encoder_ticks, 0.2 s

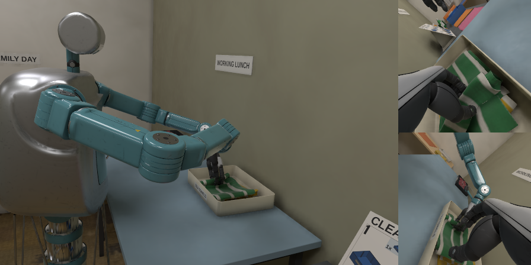R joints 79 40 -78 91 111 -49 -53, 511 -71 172, 13 25 -96, 3 97 25, 55, tips 15 12 124, 21 82 125, 4 82 125. L joints 71 27 -78 60 100 -52 -57, 583 126 33, 7 1 -100, -24 97 -1, 22, tips 15 -29 124, 21 -66 126, 4 -65 125. Torso joints 348. Base. Camera 223 -1057 551, 22 94 -24, 97 -22 5
2949,2505,1161,3082,3313,1489,1442,55,15,12,124,21,82,125,4,82,125,2856,2354,1164,2727,3181,1453,1395,22,15,-29,124,21,-66,126,4,-65,125,348,0,0,2048

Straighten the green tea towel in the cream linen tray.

2949,2505,1161,3081,3313,1489,1442,55,15,12,124,21,82,125,4,83,125,2853,2356,1172,2729,3189,1452,1389,22,15,-28,124,21,-66,126,4,-65,125,348,0,0,2048
